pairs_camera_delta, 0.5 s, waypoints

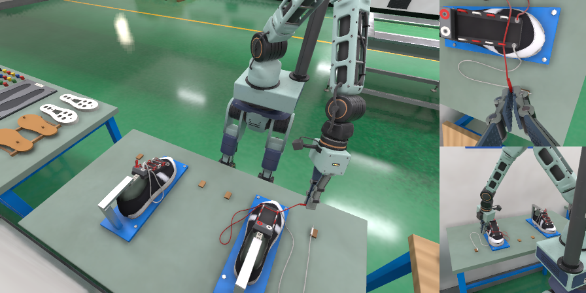R 268 162 633, -12 90 41, 4 -41 91, 4. Base. Camera 698, 2 -71 -71

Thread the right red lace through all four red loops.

position x=+85 y=-70 z=-15 rotation rx=+12.6 ry=-28.2 rz=-24.0 grip=-4 | base forward=+0 left=+0 turn_left=+0.0
